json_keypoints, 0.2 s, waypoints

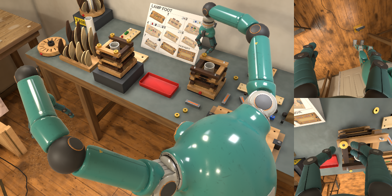R 561 -437 214, -1 0 -100, -95 -32 1, 37, tips 0 -27 146, 12 26 147, -12 27 147. L 401 457 358, 0 -1 -100, 0 -100 1, 126, tips 0 75 145, 12 -74 147, -12 -74 147. Base. Camera -316 449 1112, 60 -34 -73, -53 -84 -5
{"right": {"points": [561.9, -436.3, 334.2, 588.0, -427.6, 214.1, 534.3, -445.8, 214.4], "thumb": [0.0, -27.3, 145.8], "index": [11.5, 26.5, 147.1], "middle": [-11.5, 26.5, 146.8]}, "left": {"points": [400.5, 458.2, 478.2, 401.0, 384.4, 358.7, 400.8, 530.5, 357.8], "thumb": [0.0, 75.1, 145.4], "index": [11.5, -74.1, 146.5], "middle": [-11.5, -74.1, 146.5]}, "base": [0.0, 0.0, 0.000]}

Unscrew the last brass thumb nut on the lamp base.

{"right": {"points": [561.2, -435.4, 323.7, 587.4, -426.6, 203.5, 533.5, -445.0, 203.9], "thumb": [0.0, -28.1, 145.8], "index": [11.5, 26.6, 146.8], "middle": [-11.5, 26.6, 146.9]}, "left": {"points": [400.5, 458.1, 478.2, 401.1, 384.3, 358.7, 400.8, 530.4, 357.8]}, "base": [-0.1, 0.1, 0.000]}
